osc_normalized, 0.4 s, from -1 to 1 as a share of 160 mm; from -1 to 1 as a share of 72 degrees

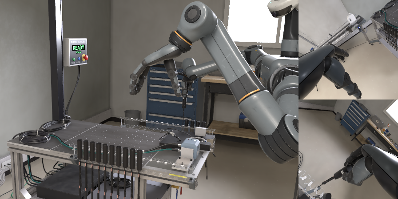R 490 -638 203, 1 -1 -100, 8 -100 1, 18, tips 16 28 123, 25 63 125, 6 62 124, -14 42 56. L 462 393 414, 0 0 -100, -100 0 0, 96, tips 17 13 122, 29 -106 123, 6 -107 125, -18 -107 121. Base. Camera 299 1212 570, 21 -95 -21, -97 -22 3

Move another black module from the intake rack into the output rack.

[0.013, 0.040, -0.577, -0.001, 0.001, -0.141, 0.96, 0.000, 0.000, 0.000, 0.000, 0.000, 0.000, 0.000, 0.000, 0.000, 0.000, 0.000, 0.000, 0.000, 0.000, 0.000, 0.000, 0.000, 0.000, -1.00, 0.000, 0.000, 0.000, 0.000, 0.000, 0.000, 0.000, 0.000, 0.000, 0.000, 0.000, 0.000, 0.000, 0.000, 0.000]
